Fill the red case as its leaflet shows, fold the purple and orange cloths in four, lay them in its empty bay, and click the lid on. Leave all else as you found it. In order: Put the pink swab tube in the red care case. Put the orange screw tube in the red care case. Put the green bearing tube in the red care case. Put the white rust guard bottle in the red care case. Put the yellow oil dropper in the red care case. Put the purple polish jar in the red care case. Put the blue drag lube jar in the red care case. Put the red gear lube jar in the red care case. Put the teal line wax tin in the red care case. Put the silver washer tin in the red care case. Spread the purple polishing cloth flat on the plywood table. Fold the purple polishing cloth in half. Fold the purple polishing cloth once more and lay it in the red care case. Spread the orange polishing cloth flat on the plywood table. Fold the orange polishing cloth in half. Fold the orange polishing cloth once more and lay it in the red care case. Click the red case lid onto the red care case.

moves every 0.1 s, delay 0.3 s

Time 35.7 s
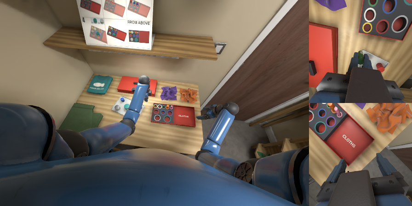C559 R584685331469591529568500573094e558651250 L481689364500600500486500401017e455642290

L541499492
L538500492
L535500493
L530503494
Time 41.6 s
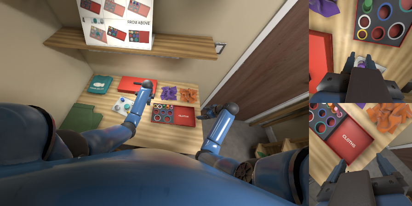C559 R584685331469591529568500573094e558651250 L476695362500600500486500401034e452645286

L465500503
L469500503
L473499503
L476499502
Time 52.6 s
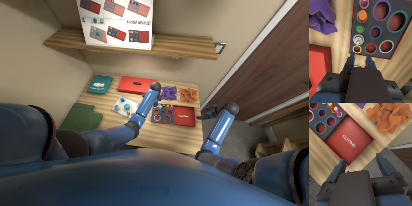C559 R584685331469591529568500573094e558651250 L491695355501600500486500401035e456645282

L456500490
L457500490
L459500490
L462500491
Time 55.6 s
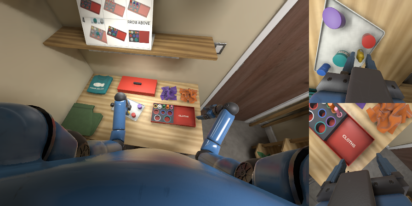C559 R584685331469591529568500573094e558651250 L436706343500600500486500401035e440652263

L500500500
hold
hold
L500500500500500500496
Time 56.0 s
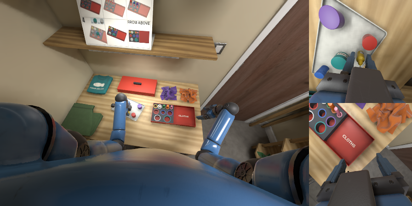C559 R584685331469591529568500573094e558651250 L436708343500600500486500401035e440652263

hold
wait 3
L500499500500500500496
hold
L500500500500500500496
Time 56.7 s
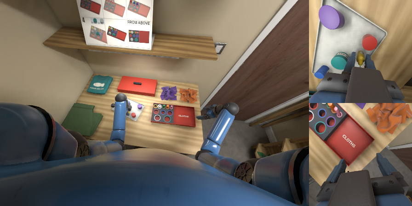C559 R584685331469591529568500573094e558651250 L436708343500600500486500401031e440652263

hold
L500500500500500500496
hold
L500500500500500500496
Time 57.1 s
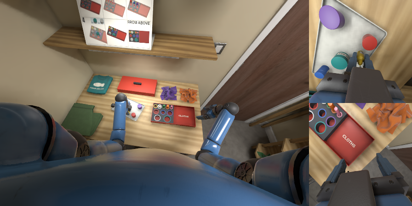C559 R584685331469591529568500573094e558651250 L436708343500600500486500401024e440652263

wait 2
L500493499
L500486499
L500477500
L502471501
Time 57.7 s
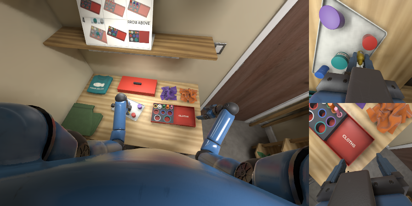C559 R584685331469591529568500573094e558651250 L436707343500600500486500401023e440652263

L514474504
L527481508
L537490511
L542497512
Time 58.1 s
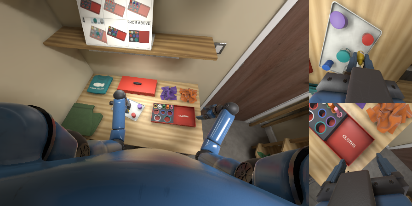C559 R584685331469591529568500573094e558651250 L438696344500600500486500401023e441651265

L544500513
L544500513
L544500512
L543499512
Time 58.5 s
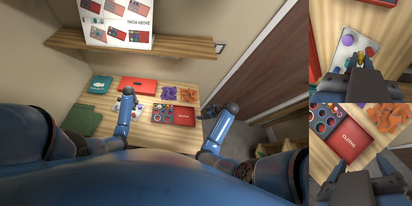C560 R584685331469591529568500573094e558651249 L456694349499600500486500401023e444650271

L541499512
L539499512
L536500511
L533500509
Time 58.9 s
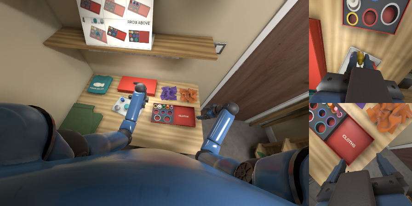C559 R584685331469591529568500573094e558651250 L475694354499600500486500401023e451647279

L530500508
L526500507
L520506506
L513512504
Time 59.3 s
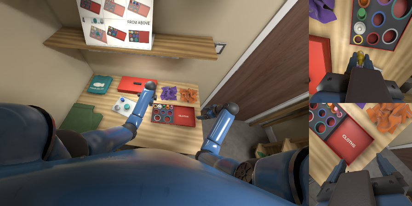C560 R584685331469591529568500573094e558651249 L490694358499600500486500401023e457644286

L506514501
L501513500
L499511500
L499508500
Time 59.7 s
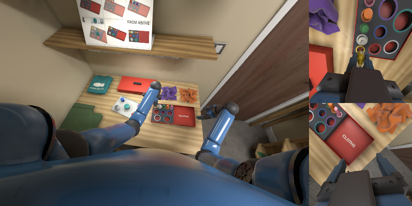C560 R584685331469591529568500573094e558651249 L496698360500600500486500401023e460642289

L500504500
hold
hold
hold
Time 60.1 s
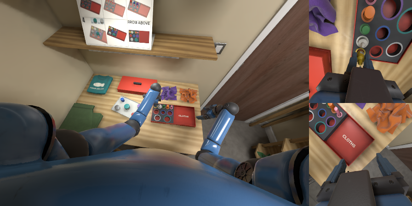C559 R584685331469591529568500573094e558651250 L496702360500600500486500401023e460642289

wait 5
L499500500
L499501500
L500502499
L500502499
L500503500
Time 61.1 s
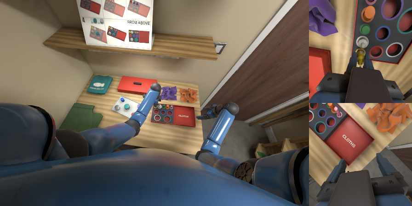C560 R584685331469591529568500573094e558651250 L496702360500600500486500401023e460642288

L500504500
L500505500
L500506500
L500506500
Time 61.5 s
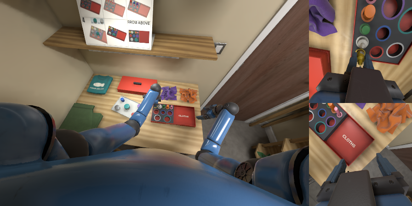C559 R584685331469591529568500573094e558651250 L496704360500600500486500401023e460642288

L500505500
L500504500
L500503500
L500502500
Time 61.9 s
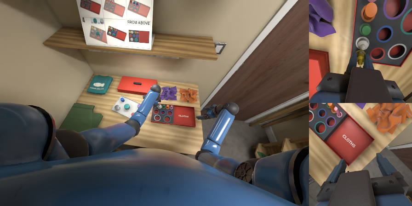C560 R584685331469591529568500573094e558651249 L496706360500600500486500401023e460642289

hold
hold
hold
L500500500500500500510
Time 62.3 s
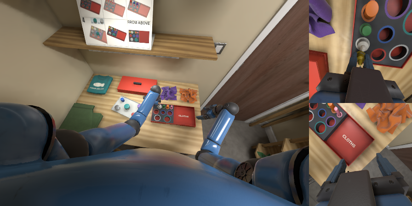C560 R584685331469591529568500573094e558651250 L496708360500600500486500401023e460642289

L500500500500500500508
hold
hold
hold
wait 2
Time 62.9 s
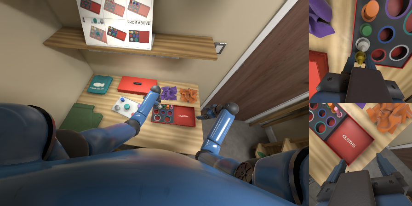C560 R584685331469591529568500573094e558651250 L496708360500600500486500401031e460642289

hold
L500493499
L500485499
L499476500500499500500
L498471500500498500503
L494476500500493500500
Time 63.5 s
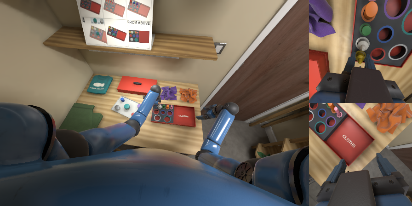C560 R584685331469591529568500573094e558651249 L496705360500600500486500401031e460642288

L489487499500487500504
L487495499500483500500
L486499499500483500500
L486500500500483500500
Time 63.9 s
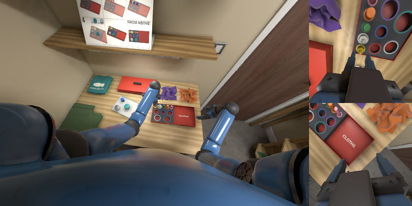C559 R584685331469591529568500573094e558651250 L493695360500600500496500400035e459642288

L487500499500483500503
L487499499499483500500
L486500499499483500500
L487500500500484500500
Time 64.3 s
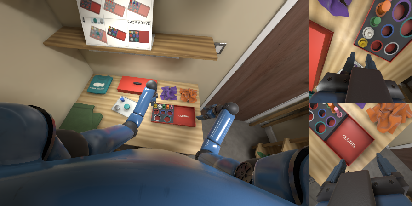C560 R584685331469591529568500573094e558651249 L487695360500600501523501403038e456644286

L487500500500484500504
L486499499500483500500
L486500499500483500500
L486500499500483500500
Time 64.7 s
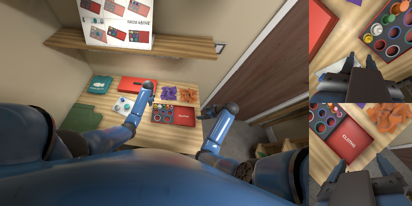C560 R584685331469591529568500573094e558651250 L481695360500600500546500411042e454645285

L487500499500483500504
L487500499500484501500
L487500500500484501500
L487499500500483500500
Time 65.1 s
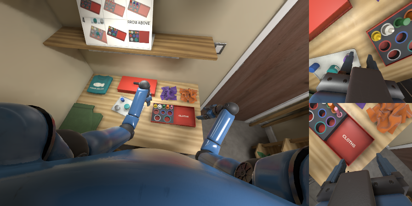C559 R584685331469591529568500573094e558651250 L475695359501600500568500427046e452646284

L486499499500483500503
L487500499500484500500
L488500499500485500500
L488500500500486500500
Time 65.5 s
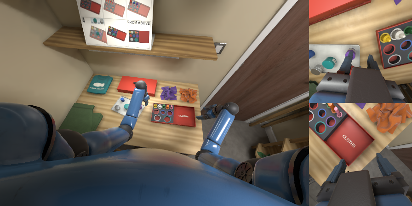C560 R584685331469591529568500573094e558651249 L469695359500600500584500446049e450646282

L489500500500487500500
L491500500500488500500
L492500499500490500503
L493501499500491500500
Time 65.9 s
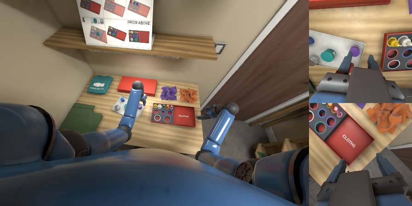C559 R584685331469591529568500573094e558651250 L464695359500600500594500466049e448647282

L493501499500492500504
L494503500500493500500
L495504500500494500500
L497506500
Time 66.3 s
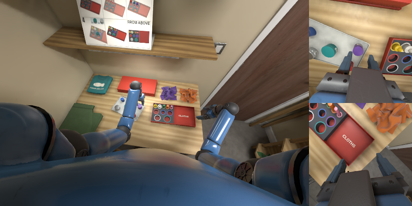C559 R584685331469591529568500573094e558651250 L461695359500600500598500480053e447647281

L499507499500499500500
L500504499500499500500
L500501500
hold
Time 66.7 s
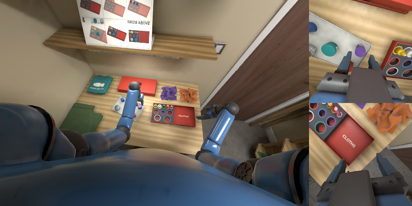C560 R584685331469591529568500573094e558651249 L460698359500600500599500485053e446647280

hold
L500503500
L500507500
L500511500
L500513500
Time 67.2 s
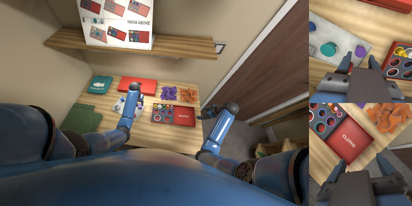C559 R584685331469591529568500573094e558651250 L460699359500600500599500486053e446647280

L500512500
L500511499
L500509499
L500508500
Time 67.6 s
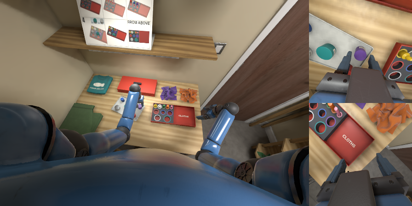C560 R584685331469591529568500573094e558651250 L460704359500600500599500486053e446647280

L500506501
L500504500
L500502500
hold
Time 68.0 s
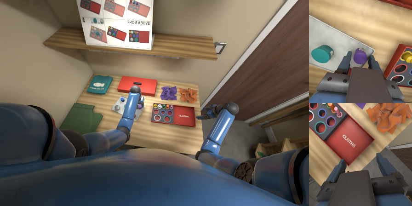C559 R584685331469591529568500573094e558651250 L460708359500600500599500486053e446647280

hold
hold
L500500500500500500496
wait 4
L500499500500500500496
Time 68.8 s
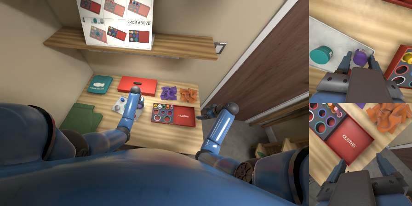C559 R584685331469591529568500573094e558651250 L460708359500600500599500486053e446647280

hold
L500500500500500500496
hold
L500500499500500500496
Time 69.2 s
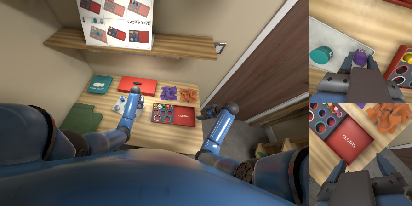C559 R584685331469591529568500573094e558651250 L460708359500600500599500486045e446647280

hold
L500499500500500500496
hold
hold
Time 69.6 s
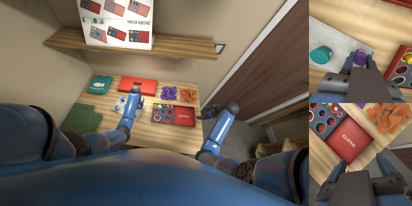C560 R584685331469591529568500573094e558651249 L460708359500600500599500486039e446647280

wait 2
L500494500
L500486500
L500478499
L502473499
L514475496
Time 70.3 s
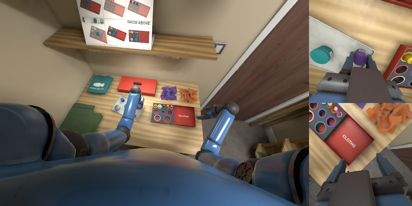C560 R584685331469591529568500573094e558651249 L460706359500600500599500486039e446647280

L527482494
L536491492
L541497490
L543499490
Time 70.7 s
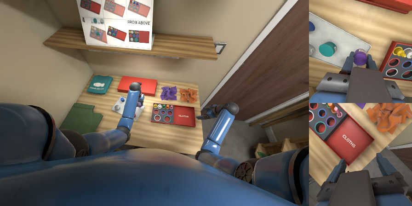C559 R584685331469591529568500573094e558651250 L464696358500600500599500486039e448647280

L543500490
L543500490
L543500490
L543499490
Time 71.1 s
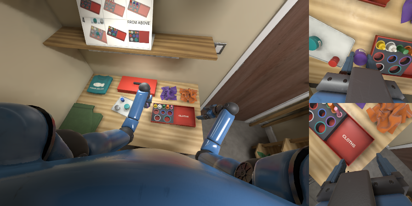C560 R584685331469591529568500573094e558651250 L482695354500600500599500486039e454647280

L542499490
L540499491
L537500491
L534500492
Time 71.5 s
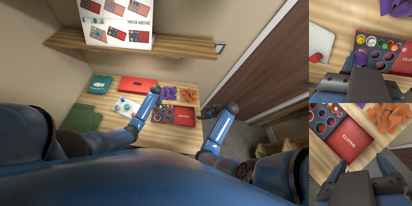C560 R584685331469591529568500573094e558651249 L501695349500600500599500486039e461645281

L532499492
L529499493
L525501494
L519505496
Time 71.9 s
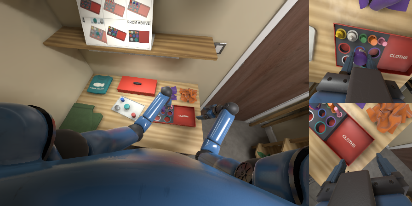C560 R584685331469591529568500573094e558651250 L516695345500600500599500486039e468642283

L513510497
L507512498
L501513499
L499511500
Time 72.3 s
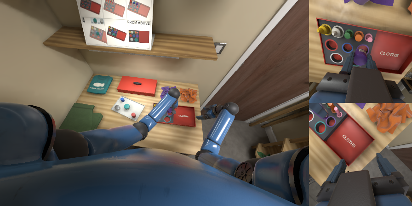C559 R584685331469591529568500573094e558651250 L526697343500600500599500486039e473640284

L499508500
hold
hold
hold
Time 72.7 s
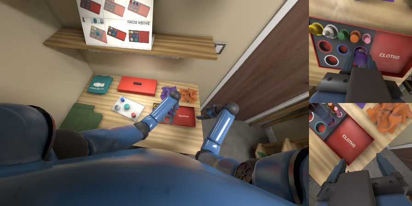C560 R584685331469591529568500573094e558651249 L528702343500600500599500486039e473640284

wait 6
L500501500
hold
L500501499
L500502499
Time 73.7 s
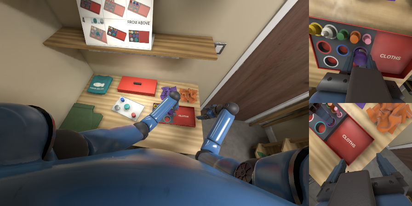C560 R584685331469591529568500573094e558651250 L527702343500600500599500486039e473640284

L500503500
L500504500
L500505500
L500506500
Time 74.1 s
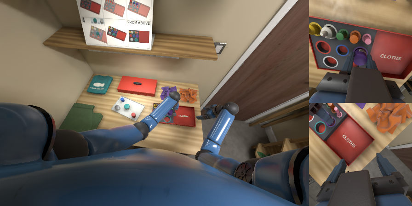C560 R584685331469591529568500573094e558651250 L527703343500600500599500486039e473640284

L500505500
L500505499
L500505499
L500504500
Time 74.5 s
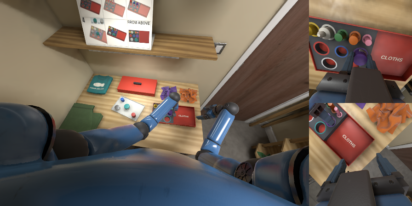C560 R584685331469591529568500573094e558651249 L528706343500600500599500486039e473639284

hold
L500501500
hold
hold
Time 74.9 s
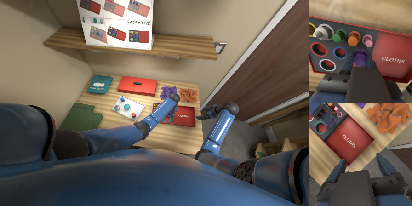C559 R584685331469591529568500573094e558651250 L528708343500600500599500486039e473639285

hold
L499499500500500500510
L499499500500500500508
L500500500
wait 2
